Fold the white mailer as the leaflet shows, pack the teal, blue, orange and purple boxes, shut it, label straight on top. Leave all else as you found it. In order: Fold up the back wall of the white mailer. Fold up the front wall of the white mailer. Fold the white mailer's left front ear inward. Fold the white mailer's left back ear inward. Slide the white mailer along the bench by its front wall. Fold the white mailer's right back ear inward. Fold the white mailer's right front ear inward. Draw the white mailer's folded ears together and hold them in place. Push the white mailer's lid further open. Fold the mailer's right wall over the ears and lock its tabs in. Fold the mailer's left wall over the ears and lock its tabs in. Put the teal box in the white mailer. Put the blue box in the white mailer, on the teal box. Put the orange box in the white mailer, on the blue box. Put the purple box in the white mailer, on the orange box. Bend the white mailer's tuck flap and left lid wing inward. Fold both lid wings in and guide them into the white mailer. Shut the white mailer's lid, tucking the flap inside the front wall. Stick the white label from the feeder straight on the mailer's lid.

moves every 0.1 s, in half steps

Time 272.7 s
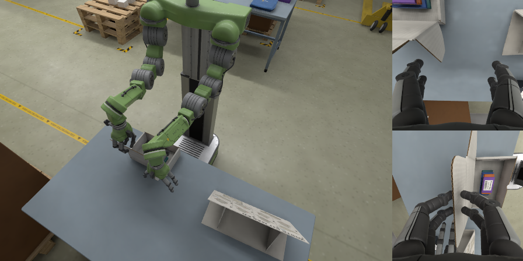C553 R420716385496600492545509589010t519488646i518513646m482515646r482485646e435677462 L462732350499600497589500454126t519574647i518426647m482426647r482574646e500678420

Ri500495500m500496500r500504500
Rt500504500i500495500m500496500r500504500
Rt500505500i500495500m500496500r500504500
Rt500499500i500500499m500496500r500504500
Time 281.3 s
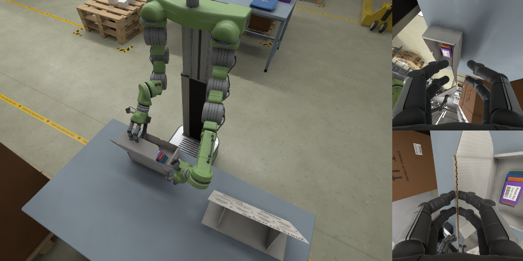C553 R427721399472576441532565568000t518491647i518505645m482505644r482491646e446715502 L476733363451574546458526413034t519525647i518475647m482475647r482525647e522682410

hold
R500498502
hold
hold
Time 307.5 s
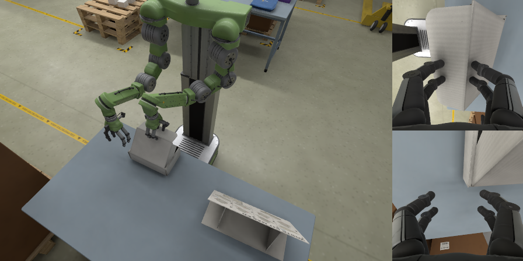C553 R395749416504597478590487459086t518449647i518551647m482550647r482449647e429711494 L449740423502600503456504410050t518533646i518467647m482467647r482533646e508699464

R520518436507496468500 Lt501500501
R536526437503496470500
R552536440500498476500
R563544445501500484500
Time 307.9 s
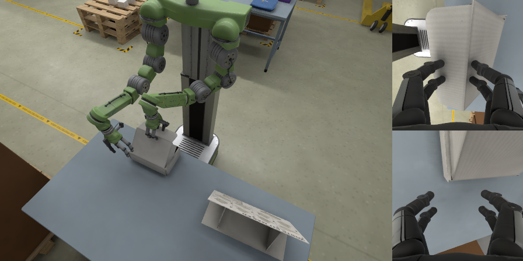C553 R404755400527595483586468460090t518447647i518553646m482552647r482447647e422704480 L449740423502600503456504410051t519533647i518467647m482467647r482533647e509699464

R571554452503500490500
R574562458503500494500
R569572470502500498500
R562580483
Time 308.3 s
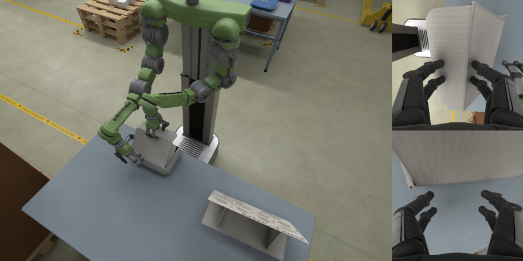C553 R418768391531594486585466460090t518447647i518553646m482552647r482447647e426704473 L449740423502600503456504410051t519533647i518467647m482467647r482533647e509699464

R543564494
R520532502 Lt500500499
Lr500499499
hold
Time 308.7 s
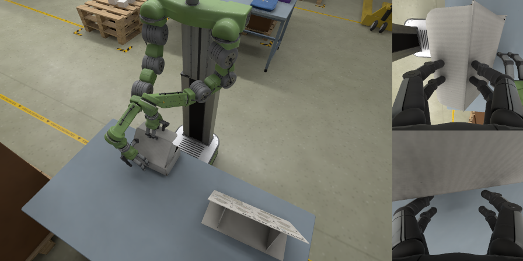C553 R422775391531594485585466460090t518447647i518553646m482552647r482447647e428707473 L449740423502600503456504410051t519533646i518467647m482467647r482533647e509699464

R502502502500500500500
hold
R504500502 L502502502498500502500
R505500507 L504512504491500505500
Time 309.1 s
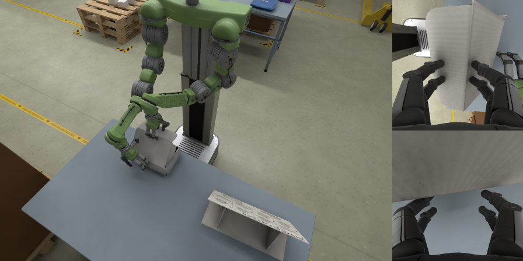C553 R423775391531594486585466460090t518447647i518553646m482552647r482447647e428707473 L449740423501600502456502410051t519533646i518467647m482467647r482533646e509699464

R505502510 L505524507483500507500e522536522
R507504511 L506530505479500510500t500500501
R507502509 L502530498475500512500
L499530492475500512500i500501500r500500501
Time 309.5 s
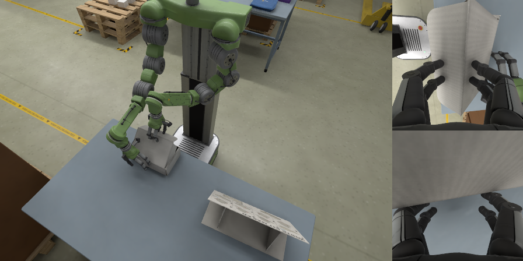C553 R424776392531594485585466460090t518447647i518553646m482552647r482447647e429709474 L449746423493599486457484411052t519534647i518466647m482466647r482533646e514709470

R504502504 L497530492477500510500t500499500
L500530496477500510500m500502500
L502528500477500510500i500502500
L505528507477500512500
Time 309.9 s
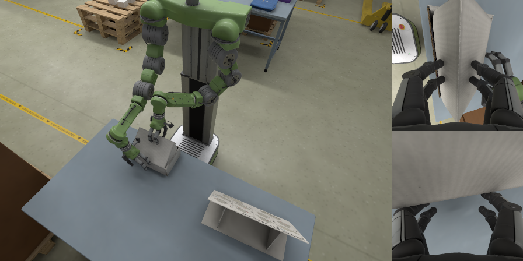C553 R424776392531594485585466460090t518447647i518553646m482552647r482447647e429709474 L449752421486594470458467415051t519533647i518466647m482466647r482533647e520717475

Rt500500499 L509530513477500512500
L511530515479500510500
L509528515483500509500i500502500m500502500
Rt501500500 L509526515
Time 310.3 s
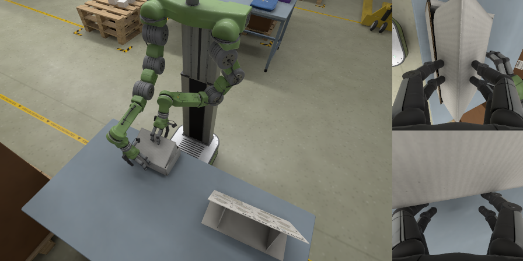C553 R424776392531594485585466460089t518447646i518552646m482552647r482447647e429709474 L450757424480589458461454420051t519534647i518466647m482466647r482534647e530722481

L509524513498500500500i500502499r500499499
Ri500501501 L505518510511500493500
L505510510523500488500m500502499
Rt500499500 L505506509529500487500i500499501m500500499r500497500
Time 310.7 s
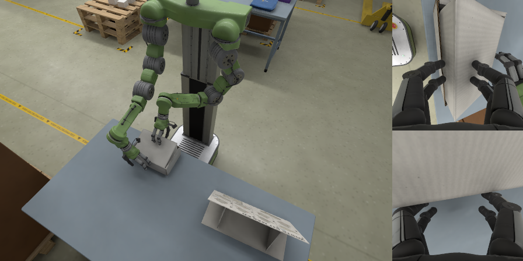C553 R424776393531594486585466460091t519447646i518554647m482552647r482447647e429709474 L451761426485593468459464416050t519534647i518468646m482468646r482535646e529722480

L505506509531500485500t499498499i500499501m500499500
Ri500499500 L505508509533500485500t499497499
L505512510531500485500r500496500
L505518510527500486500t500499500r500495500
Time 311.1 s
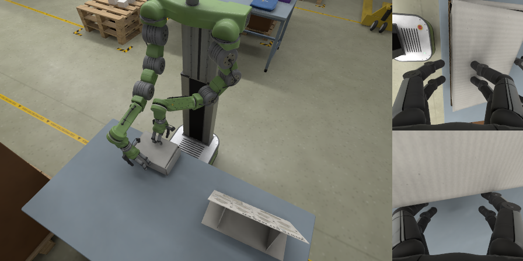C553 R424776393531594486585466460091t519447646i518553647m482552647r482447647e429709475 L452763429495599490456489411049t518532646i518467647m482467647r482535647e521717475

L505522509521500490500t501501501r500494500
L503518506515500493500
L502512504509500495500
L502508502r500497499
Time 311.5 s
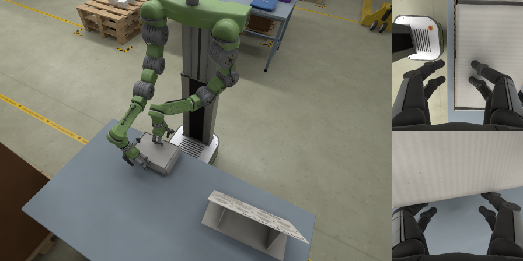C553 R424776393531594486585466460091t519447646i518553647m482552647r482447647e429709475 L453766430500600500456500410050t519533647i518467647m482467647r482531647e517715471

hold
hold
R489484493 L504494502r500501500
R477468486 L506482501r500502501
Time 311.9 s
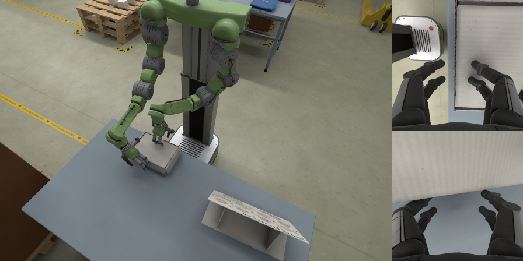C553 R423775392531594486585466460091t519447646i518553647m482552647r482447647e428708474 L453766430501600500456500410050t519533647i518467647m482467647r482530646e517715471

R473452488 L512468495498500502500r500503501
R472438499500502500500 L523460492496500504500
R473426514500502502500 L535454489494500503500
R471422530497500506500 L539452487492498503500
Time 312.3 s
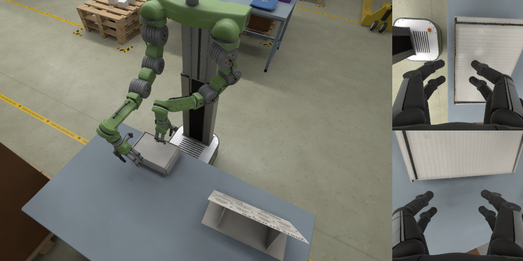C553 R415760392530594485585467459091t519447646i518553647m482552647r482447647e426703473 L459757427498600496456495410050t519533647i518467647m482467647r482533647e521713473

R474434546497500512500 L533462489492498503500
R478450562494502518500 L523474492494500501500
R481472581492502523500 L512486497
R482484593492504527500 L504496500500500500500
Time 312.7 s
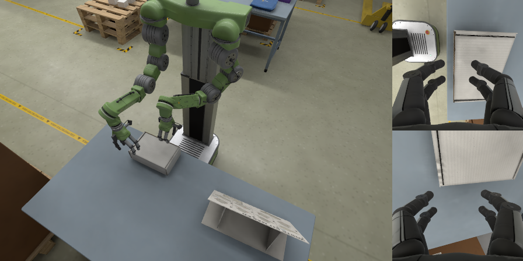C553 R410751406515596478588477459091t519446646i518553647m482552647r482447647e429707486 L463752426496600493457492410050t519533647i518467647m482467647r482533647e524712475

R485490599491504531500
R485492601491504533500
R485492603491504533500
R487492595491504529500
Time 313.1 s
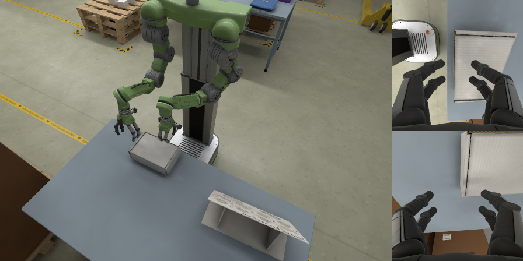C553 R406749428491595470590495457091t519446646i518553647m482552647r482447647e439716509 L463752426496600493457492410050t519533647i518467647m482467647r482533647e524712475

R493496560496502520500
R498500522
hold
hold
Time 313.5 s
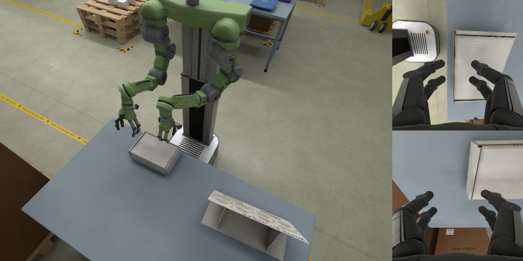C553 R405748432485594469590500457091t519446646i518553647m482552647r482447647e442719517 L463752425496600493457492410050t519533647i518467647m482467647r482533647e524712474

R500500500500500500500
hold
hold
L504498504
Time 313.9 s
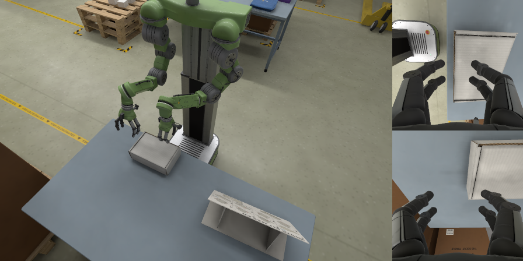C553 R405748433485594469590500457091t519446646i518553647m482552647r482447647e442719517 L463752426496600493457492410050t519533647i518467647m482467647r482533647e524712475

hold
hold
hold
R540470524492490503500t499506501i500496500m500496500r500505500 L510498451500478500500
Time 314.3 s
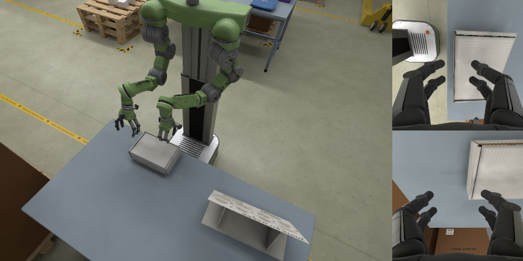C553 R406748433485594469590500457091t519447646i518553647m482552647r482447647e442719517 L463753425497600493459492409050t519533647i518467647m482467647r482533647e524712475

R576444545481480506500t499512501i500491500m500490500r500511500 L525496402502456500500
R578442547481480506500t500512500i500490499m500489499r500512500 L542494389502448502500
R561454538486482505500i500489500m500489500r500512500e519502558 L558496395500446502500
R538470523492488503500t500504500i500489500m500488500r500512500e509502535 L575496402500444502500
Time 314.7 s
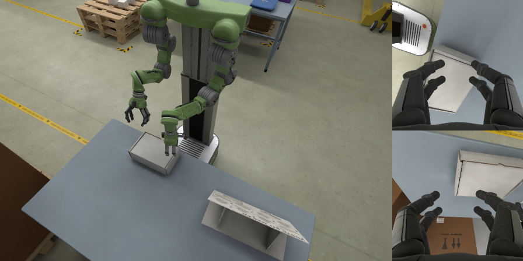C553 R420736441486588455596500470067t519459647i518542647m482541647r482460647e449719533 L473752401498600494496494400050t519533647i518467647m482467647r482533647e520710464

R519486510496494502500t500503500i500488500m500488500r500512500e503500516 L588496412500442500500
R508494503t500506500i500488500m500488500r500512500e502500504 L597496420500442500500
Rt500511500i500488500m500488500r500511500 L607498429500444500500
Rt500512500i500495500m500495500r500505500 L612496440500444500500
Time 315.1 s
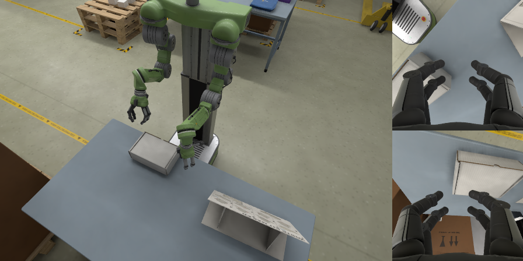C553 R422735442486588454596500472045t519467647i518528647m482526647r482474647e449719535 L494751384500600495538496408050t519533647i518467647m482467647r482533647e523707457

R502498504t500512500i500494500m500495500r500505500 L615494450498444500500
Rt500502499i500495499m500495499r500505499 L620496459498444500500
Rt500505498i500486497m500487497r500512497 L624496465500444500500
Rt500502499i500498499m500498499r500502499 L625496473500444500500
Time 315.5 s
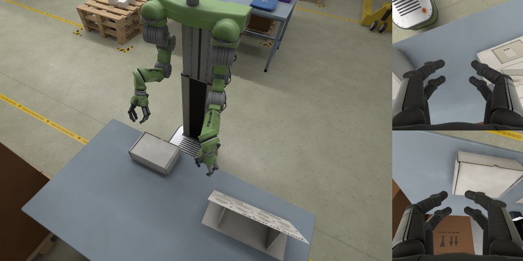C553 R422735442486588454596500472028t519475646i518519645m482518645r482482645e449719535 L520751375501600496572497431050t519533647i518467647m482467647r482533647e530705452

Rt500508499i500493498m500493498r500507498 L624496481500446500500
Rt500501501i500505501m500506501r500494501 L625496489500446500500e535496489
L627494497500446500500e537498491
Rm500506502r500494502 L626496509500446500500e539496495
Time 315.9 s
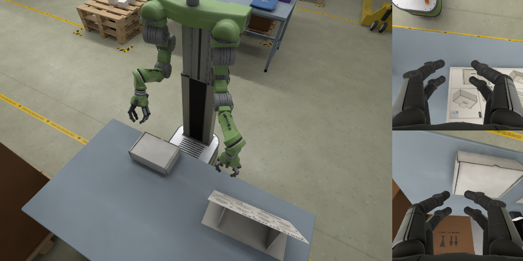C553 R422735442486588454596500472028t519478646i518521646m482521646r482478646e449719535 L548750373501600497594498465050t519533647i518467647m482467647r482533647e538704449

L625496515500446500500e538494497
L624496523500446498500e538494499
L622496531502446498500e540496500
L619494539500448500500e540496504
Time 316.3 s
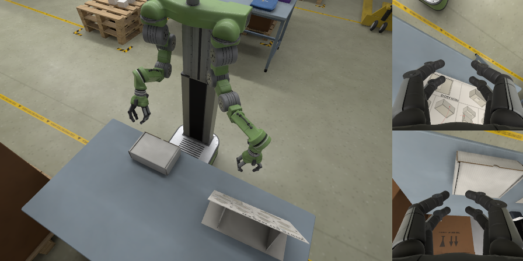C553 R422735442486588454596500472029t519478646i518523646m482523647r482477647e449719535 L575750378501600499600499506050t519533647i518467647m482467647r482533647e547703449

L616494547500448500500e539494510
Re500500500 L614496554500448500500e537490513
L611496560502448500500e537492513
Re500504498 L606494568502448498500e537492517
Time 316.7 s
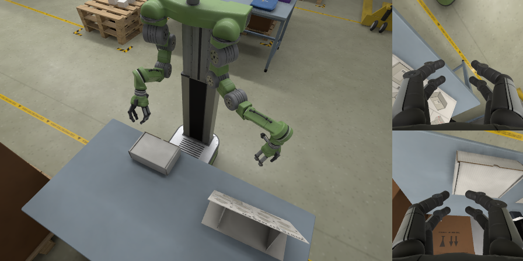C553 R422735442486588454596500472029t519478646i518523646m482523647r482477647e449719535 L600749389500600499590500544050t519533647i518467647m482467647r482533647e556701452

L602496573500448498500
L597494579500448500500
L587494578502452500500
L554496551502470498500
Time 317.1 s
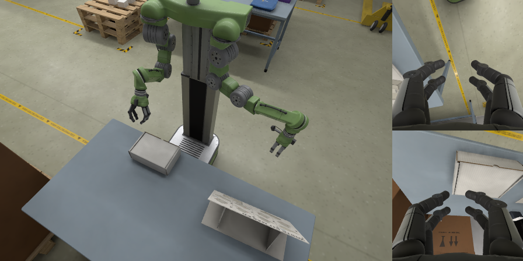C553 R422735442486588454596500472029t519478646i518523646m482523647r482477647e449719535 L620748405499600500568500573050t519533647i518467647m482467647r482533647e563699456

L517498518500490498500
L498498502
hold
hold
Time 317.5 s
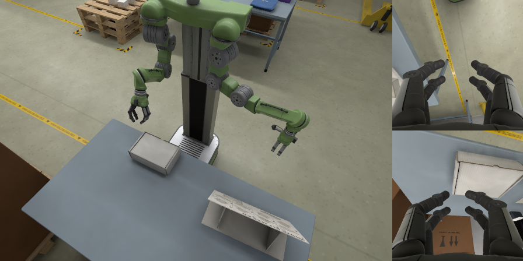C553 R422735442486588454596500472029t519478646i518523646m482523647r482477647e449719535 L621748406500600500567500574050t519533647i518467647m482467647r482533647e564699457

hold
L498498500
R498500504 L496498500
hold
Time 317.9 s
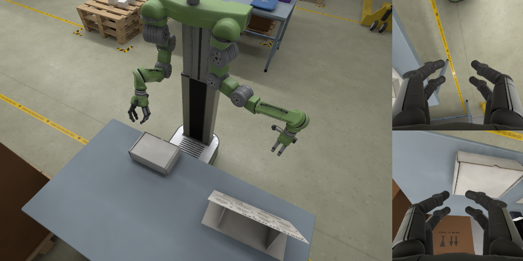C553 R422735442486588454596500472029t519478646i518523646m482523647r482477647e449719535 L620748406500600500567500574050t519533647i518467647m482467647r482533647e564699457

hold
hold
R498498502 B501502500
B504507500
B509515500
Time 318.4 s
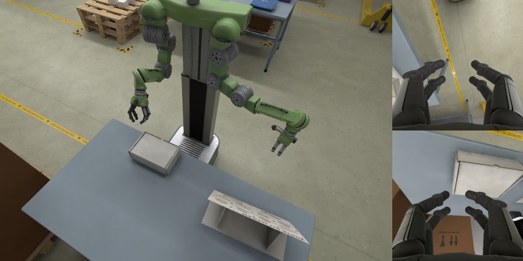C553 R422735441486588454596500472029t519478646i518523646m482523647r482477647e450719533 L621748405500600500567500574050t519533647i518467647m482467647r482533647e565699456

B515523499
B520530499
B524537499
B527543499
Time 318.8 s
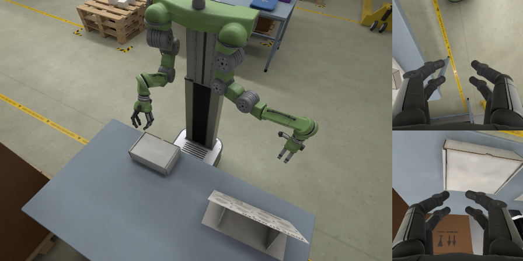C553 R429735429486588454596500472029t519478646i518523646m482523647r482477647e457719521 L628748392500600500567500574050t519533647i518467647m482467647r482533647e572699443

B530548499
B532552499
B535555499
B536557499
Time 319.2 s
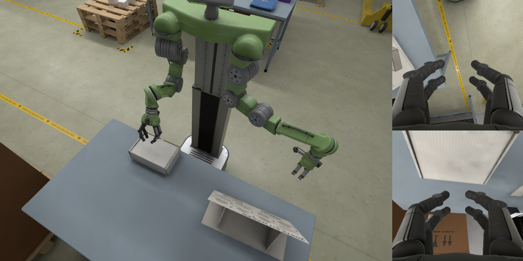C553 R443735406486588454596500471029t519478646i518523646m482523647r482477647e471719498 L641748369500600500568500574050t519533647i518467647m482467647r482533647e585699420

B537558499
B537559499
B537558499
B535555498
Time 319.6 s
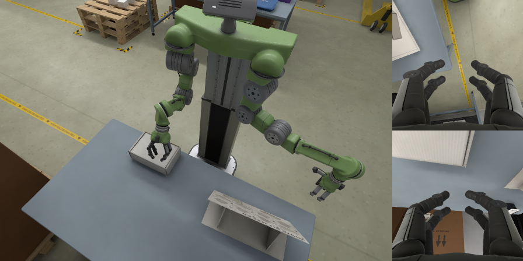C553 R457735383486588454596500471029t519478646i518523646m482523647r482477647e486719473 L655748345500600500568500574050t519533647i518467647m482467647r482533647e601699394

B533552498
B530548499
B526542500
B523536499
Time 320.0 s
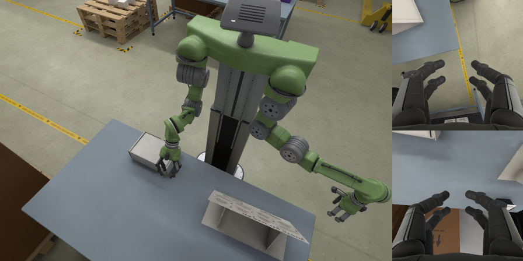C553 R471735359486588454596500471029t519478646i518523646m482523647r482477647e499719452 L669749320500600500568500573050t519533647i518467647m482467647r482533647e613699372

B519530499
B515523500
B510516500
L497496506
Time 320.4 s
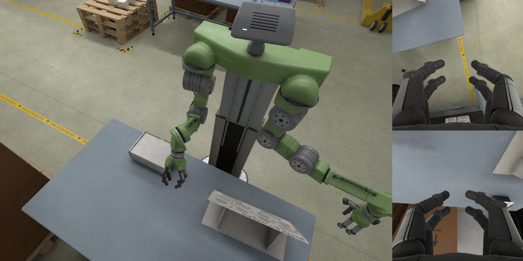C553 R477735348486588455596500470029t519478646i518523646m482523647r482477647e506719441 L675749309500600500568500573050t519533647i518467647m482467647r482533647e619699362

hold
hold
hold
hold
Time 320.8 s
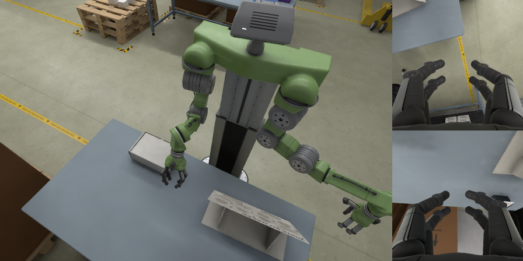C553 R477735349486588454596500470029t519478646i518523646m482523647r482477647e506719441 L675748310500600500568500573050t519533647i518467647m482467647r482533647e619699361

hold
hold
hold
hold
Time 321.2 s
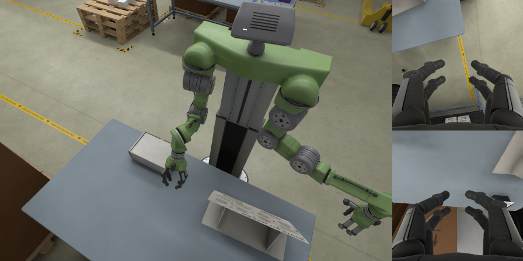C553 R477735348486588454596500470029t519478646i518523646m482523647r482477647e506719440 L675749309500600500568500573050t519533647i518467647m482467647r482533647e619699361

hold
R500512454495504491500
R505526402487510483500
R512532385484512476500
